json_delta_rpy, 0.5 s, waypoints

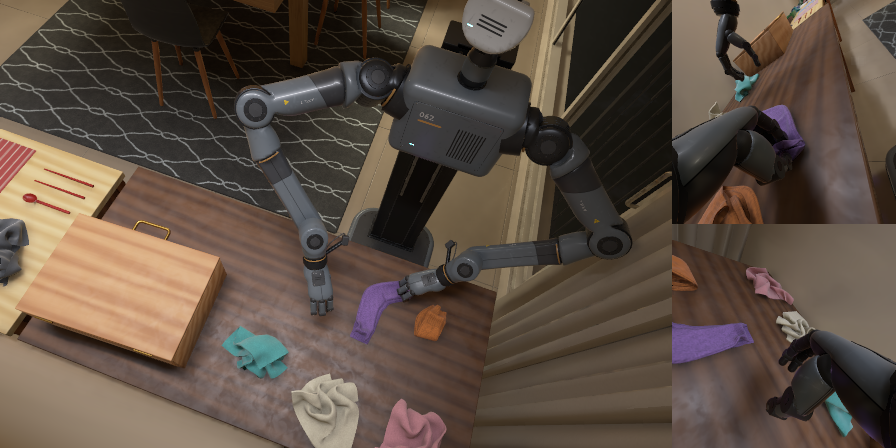R 508 -169 900, 2 1 -100, 87 50 2, 52, tips 17 13 124, 27 81 125, 6 81 125, -16 81 121. L 357 75 818, 5 -8 -100, -53 84 -9, 5, tips 18 -42 119, 25 -63 123, 6 -66 123, -14 -67 121. Base. Camera 861 -95 2074, -45 -9 -89, -34 94 8

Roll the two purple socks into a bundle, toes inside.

{"right": {"position": {"x": -0.2, "y": 0.1, "z": 0.2}, "thumb": {"thumb_x": 0.1, "thumb_y": 0.2, "thumb_z": 0.0}, "index": {"index_x": 0.4, "index_y": 0.1, "index_z": 0.0}, "middle": {"middle_x": 0.0, "middle_y": 0.1, "middle_z": 0.0}, "ring": {"ring_x": -0.4, "ring_y": 0.2, "ring_z": 0.0}}, "left": {"position": {"x": 3.7, "y": -4.9, "z": -0.2}, "rotation": {"roll": -2.4, "pitch": -1.2, "yaw": 0.0}, "grip": 0.22, "thumb": {"thumb_x": -1.0, "thumb_y": 15.0, "thumb_z": 5.0}, "index": {"index_x": 1.0, "index_y": -6.0, "index_z": 2.0}, "middle": {"middle_x": 0.0, "middle_y": 5.9, "middle_z": 1.9}, "ring": {"ring_x": 1.3, "ring_y": 9.8, "ring_z": 0.1}}, "base": {"forward": 0.2, "left": 0.0, "turn_left": 0.0}}
